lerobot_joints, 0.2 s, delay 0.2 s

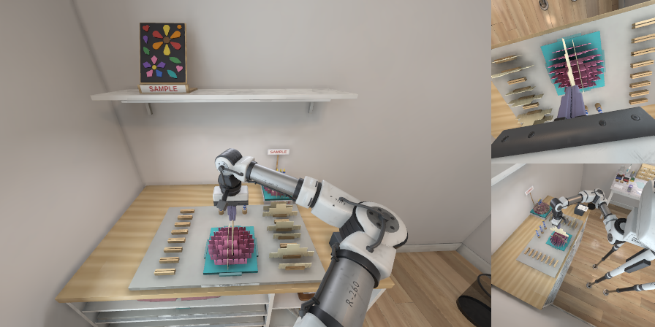R joints 54 98 -78 113 -78 97 -119, 681 29 202, 0 0 -100, 0 100 0, 0. Torso joints 677. Base. Camera 261 -3 654, 87 -3 -49, -4 -100 0
{"j1.pos": 53.8, "j2.pos": 97.6, "j3.pos": -78.4, "j4.pos": 113.4, "j5.pos": -78.5, "j6.pos": 97.5, "j7.pos": -118.7, "grip.pos": 0, "t1.pos": 676.7, "forward.pos": 0.0, "left.pos": 0.0, "turn_left.pos": 0.0}

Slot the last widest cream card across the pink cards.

{"j1.pos": 53.9, "j2.pos": 96.9, "j3.pos": -79.3, "j4.pos": 113.8, "j5.pos": -79.5, "j6.pos": 96.8, "j7.pos": -118.6, "grip.pos": 0, "t1.pos": 676.7, "forward.pos": 0.1, "left.pos": 0.2, "turn_left.pos": 0.0}
